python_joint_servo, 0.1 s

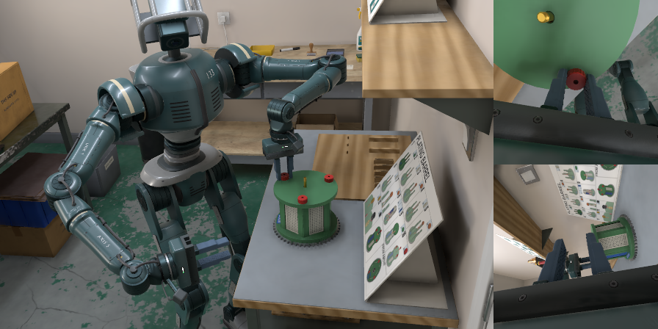R joints 65 54 -86 64 3 66 -22, 565 -239 186, 27 96 -1, -1 -1 -100, 30. L joints 92 37 -94 116 -91 86 -125, 385 110 157, 0 0 -100, -41 -91 0, 25. Torso joints 453. Base. Camera 1310 -680 905, -71 50 -50, 62 78 -8
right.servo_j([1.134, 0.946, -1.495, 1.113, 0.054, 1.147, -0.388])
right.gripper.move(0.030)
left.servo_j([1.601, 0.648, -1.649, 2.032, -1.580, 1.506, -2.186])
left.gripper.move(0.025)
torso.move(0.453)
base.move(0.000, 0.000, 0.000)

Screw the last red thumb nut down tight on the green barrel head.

right.servo_j([1.134, 0.945, -1.495, 1.112, 0.054, 1.147, -0.388])
left.servo_j([1.597, 0.645, -1.645, 2.029, -1.589, 1.516, -2.647])
left.gripper.move(0.000)
